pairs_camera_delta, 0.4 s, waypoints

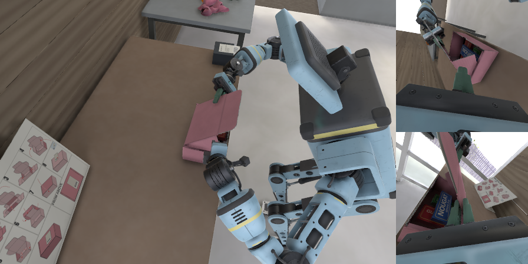R 79 -126 1195, -38 79 -48, -57 -61 -55, 7. L 63 56 1005, 1 -32 95, -12 94 32, 0. Base. Camera 1762, 6 -64 -77

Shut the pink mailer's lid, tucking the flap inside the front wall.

R: position x=-1 y=+0 z=-1 rotation rx=-0.7 ry=-0.5 rz=+0.5 grip=-6 | L: position x=+29 y=-61 z=-18 rotation rx=-13.4 ry=-3.5 rz=+6.5 | base forward=+0 left=+0 turn_left=+0.0
